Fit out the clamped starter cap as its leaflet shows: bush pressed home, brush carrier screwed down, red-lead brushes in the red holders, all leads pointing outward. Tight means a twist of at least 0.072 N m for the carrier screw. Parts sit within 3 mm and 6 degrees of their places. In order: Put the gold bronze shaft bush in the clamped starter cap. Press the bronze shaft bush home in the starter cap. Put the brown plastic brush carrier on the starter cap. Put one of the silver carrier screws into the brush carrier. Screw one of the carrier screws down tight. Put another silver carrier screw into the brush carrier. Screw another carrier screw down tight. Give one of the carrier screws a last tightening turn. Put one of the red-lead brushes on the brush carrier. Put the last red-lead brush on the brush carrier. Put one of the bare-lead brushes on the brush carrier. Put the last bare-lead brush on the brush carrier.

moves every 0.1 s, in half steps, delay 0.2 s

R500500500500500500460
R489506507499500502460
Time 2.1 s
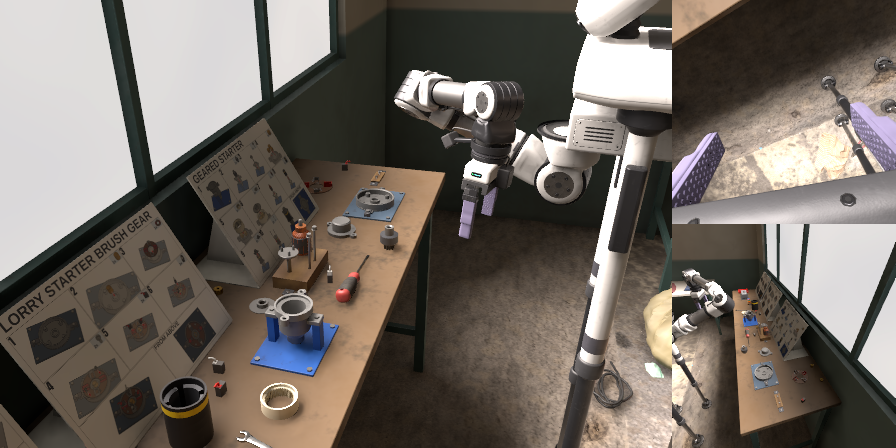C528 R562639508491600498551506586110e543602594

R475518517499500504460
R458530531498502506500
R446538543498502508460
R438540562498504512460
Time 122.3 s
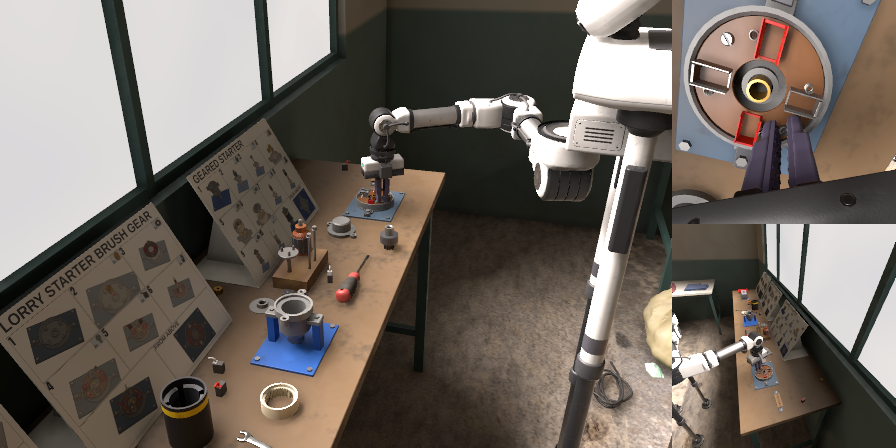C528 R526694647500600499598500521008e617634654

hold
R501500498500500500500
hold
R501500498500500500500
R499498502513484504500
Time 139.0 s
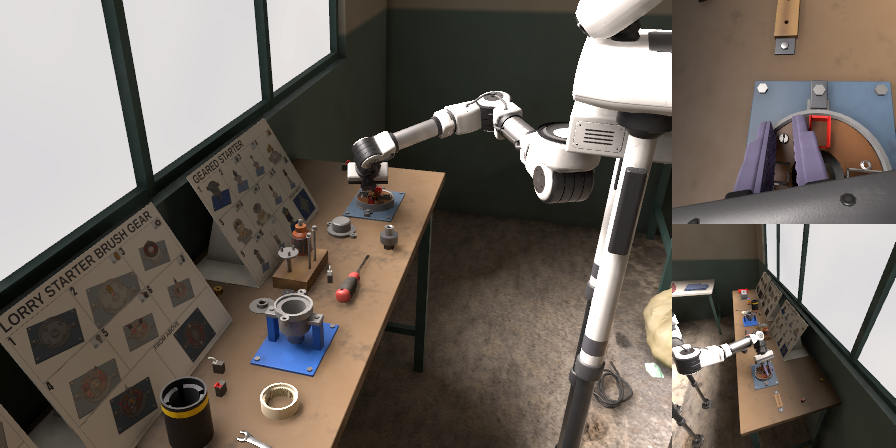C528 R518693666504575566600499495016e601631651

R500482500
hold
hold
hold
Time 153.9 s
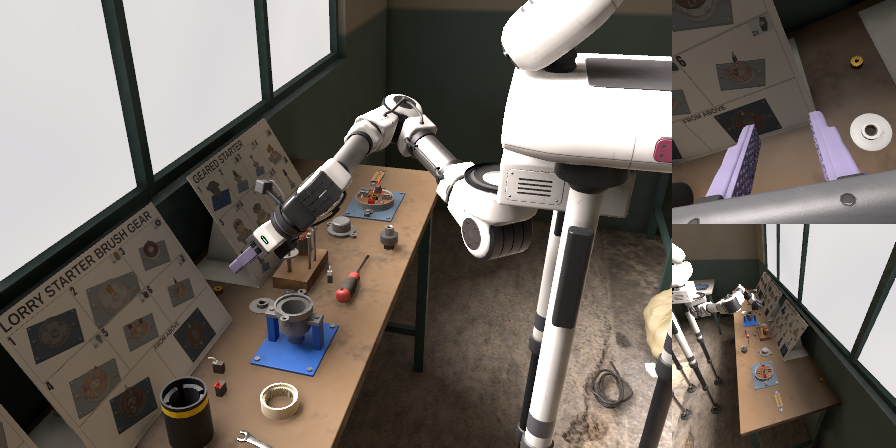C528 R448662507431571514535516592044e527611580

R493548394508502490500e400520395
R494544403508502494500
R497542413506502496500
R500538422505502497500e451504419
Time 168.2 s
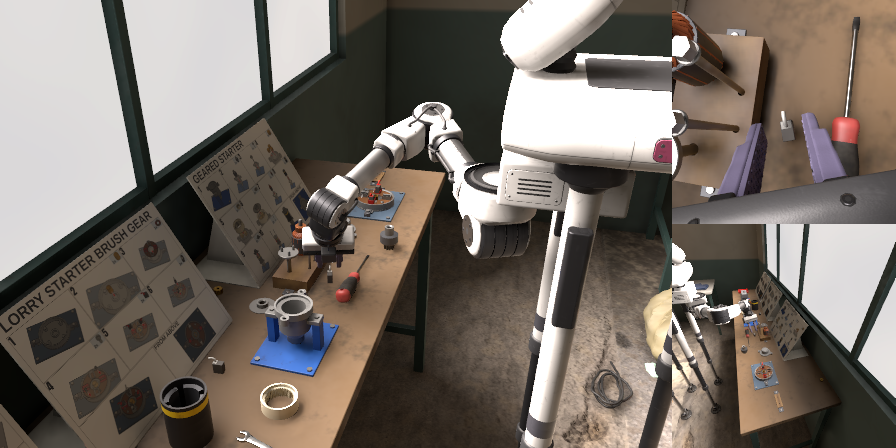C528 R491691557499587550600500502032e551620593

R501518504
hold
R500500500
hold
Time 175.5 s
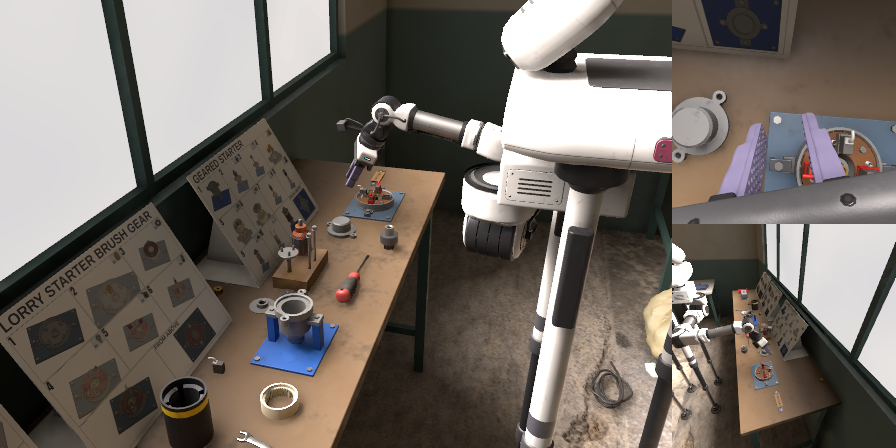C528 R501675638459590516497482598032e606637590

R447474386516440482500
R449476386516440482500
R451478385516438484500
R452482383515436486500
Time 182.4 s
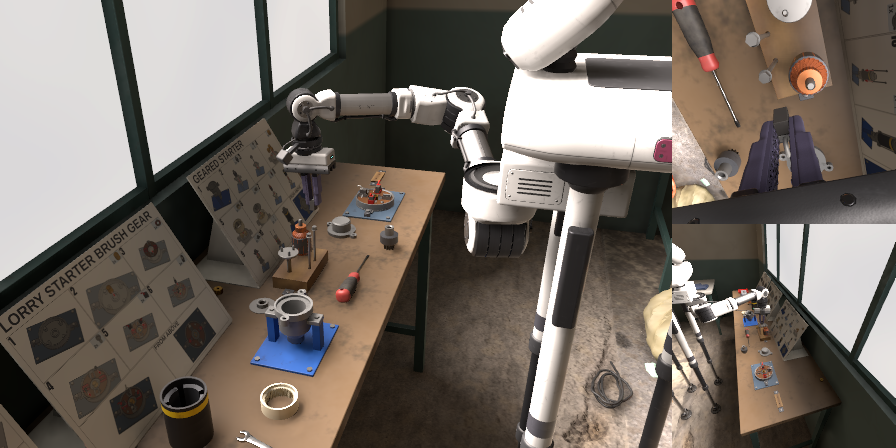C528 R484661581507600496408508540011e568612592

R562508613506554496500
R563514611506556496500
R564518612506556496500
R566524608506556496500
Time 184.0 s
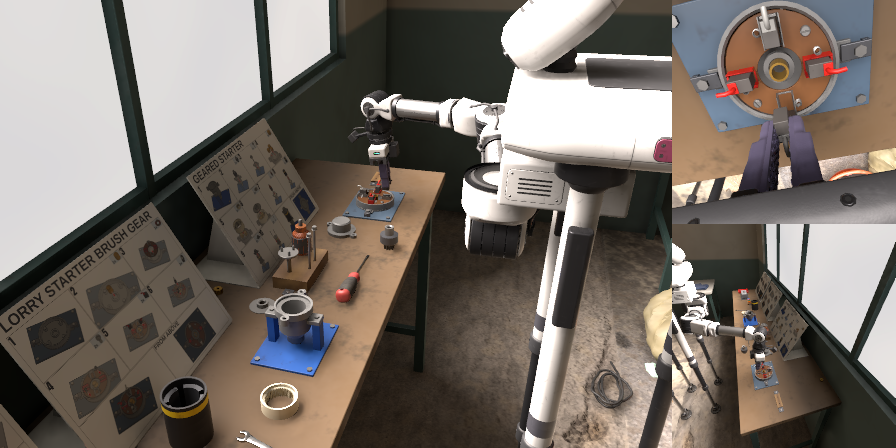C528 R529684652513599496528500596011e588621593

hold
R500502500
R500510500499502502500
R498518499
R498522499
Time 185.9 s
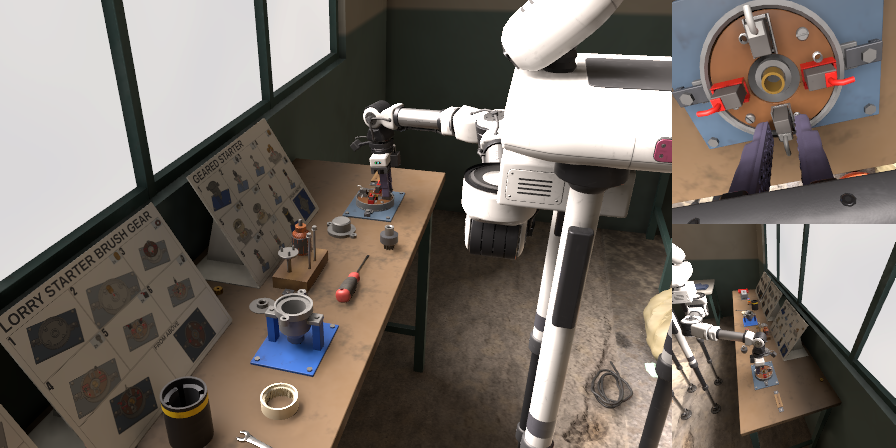C528 R530691653512599495531501595021e589625594

R500494500
R500482500
R497466501
R497454501
R498460499
R498480499
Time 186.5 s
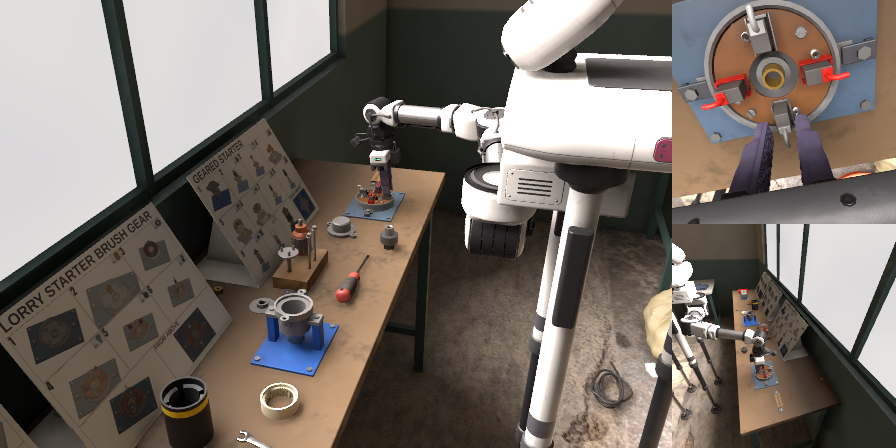C528 R530688653512599495531501595021e589623594

hold
hold
hold
hold
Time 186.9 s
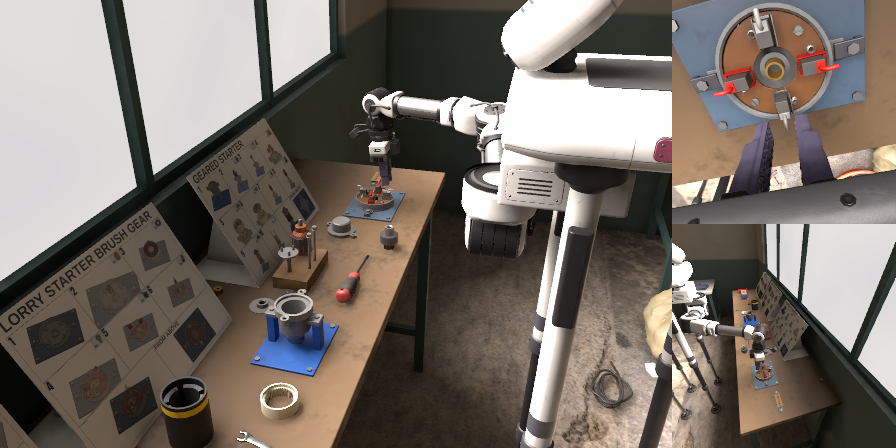C528 R530683653512599495531501595021e588621593

Re508528502
Re508550507
Re508562507
Re499560508
R501500498501500503540e502558507
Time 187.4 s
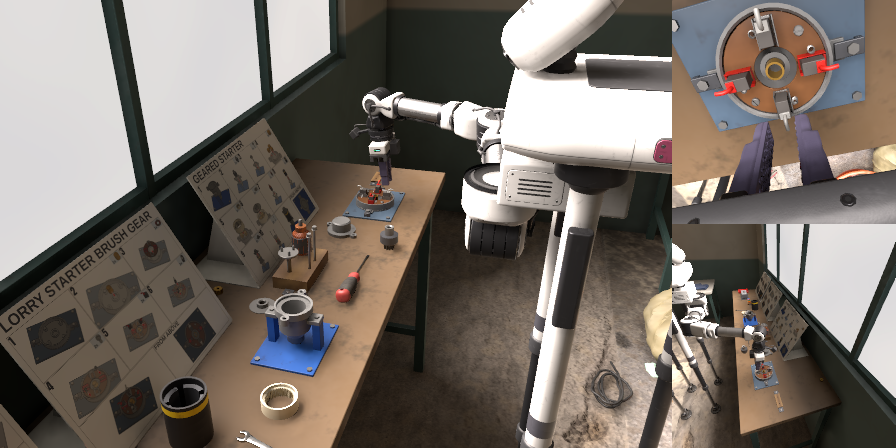C528 R530683653512599495531501595021e589626594

R503492499508502520540e540548494
R507480498518504542540
R513470498522506556540
R511464497523506558540
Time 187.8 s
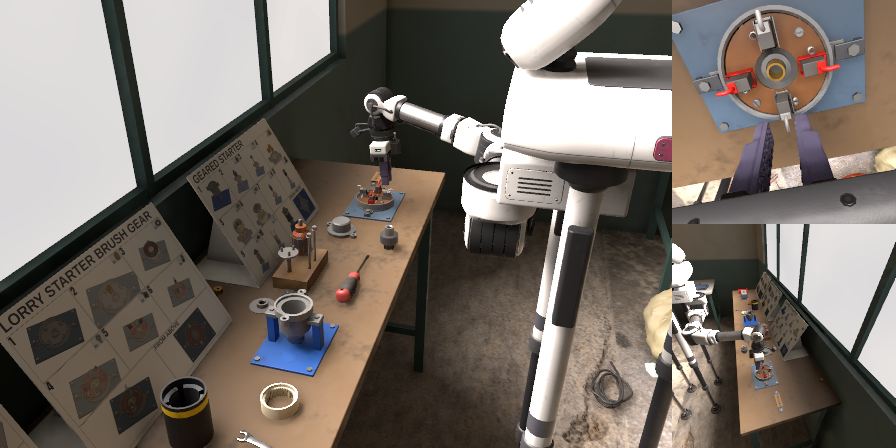C528 R529682653506600498531500595021e592638594

R509464497522506560540
R509462497522504560540
R513460498521504559540
R513460498519504557536
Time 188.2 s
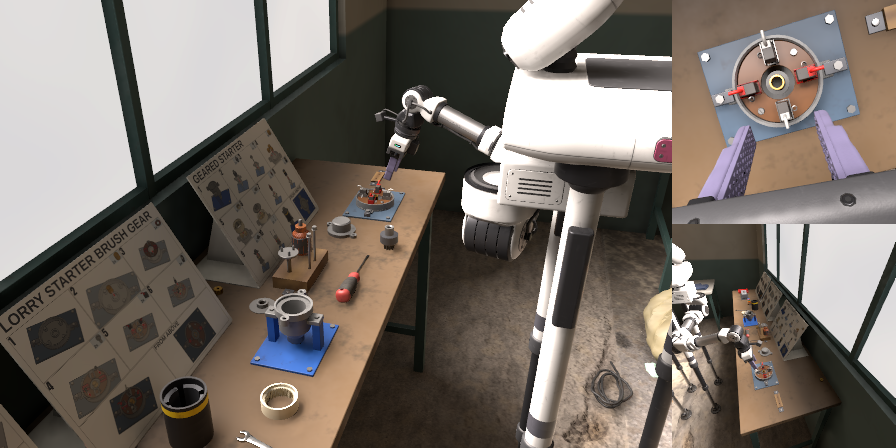C528 R532675652467593515536498593059e614649585

R509474499513504538500
R503490499505502516500
hold
hold
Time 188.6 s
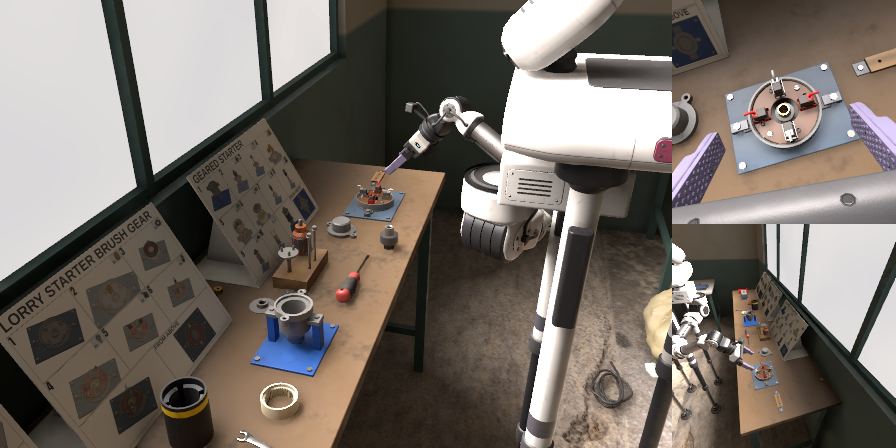C528 R535667652436572528539500592110e625664574

hold
hold
hold
hold
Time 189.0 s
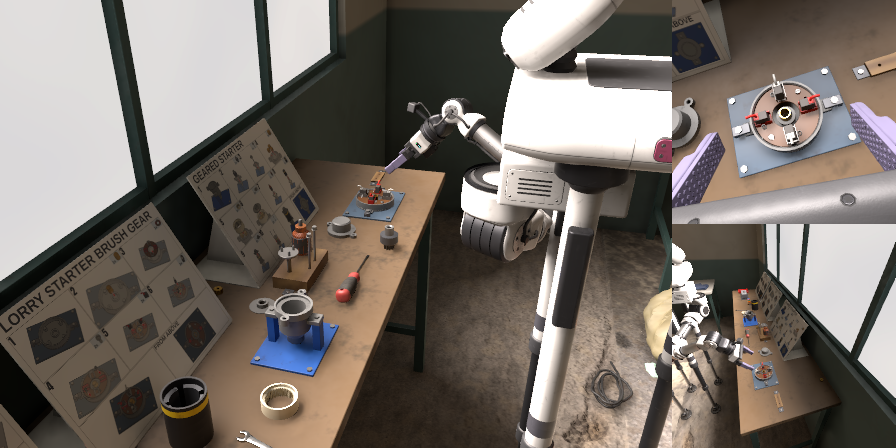C528 R534667652435571528539500592110e626665574

hold
hold
hold
hold
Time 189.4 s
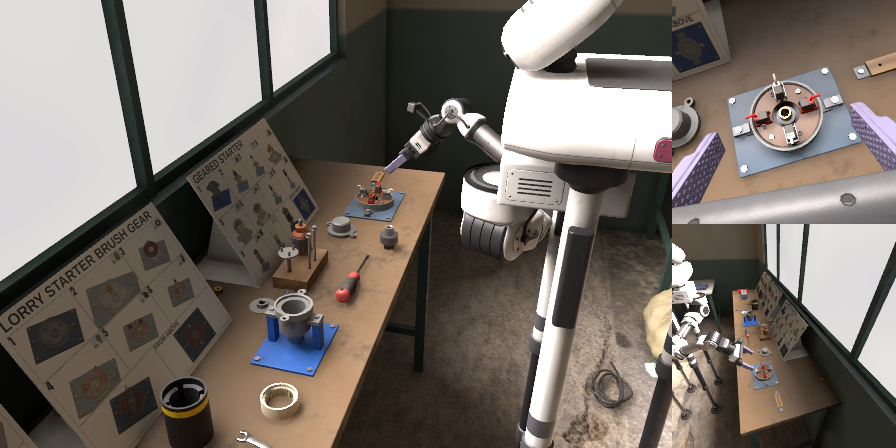C528 R534667652435571528539500592110e626665574

hold
hold
hold
hold
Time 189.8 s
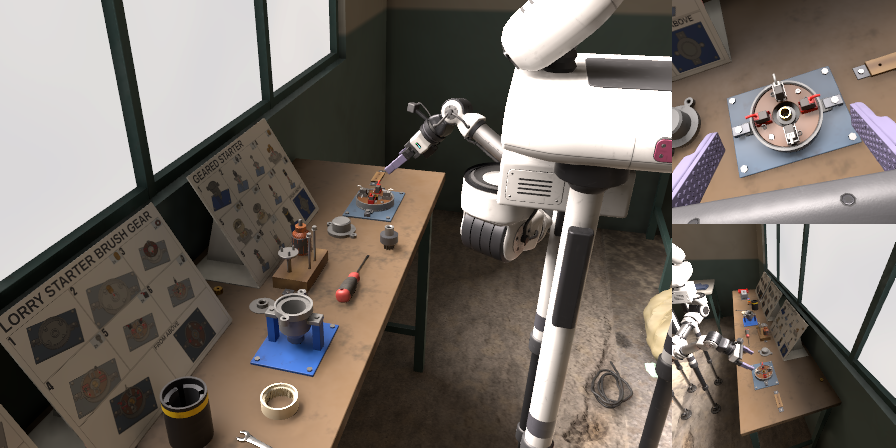C528 R534667652435571528539500592110e626665574

done
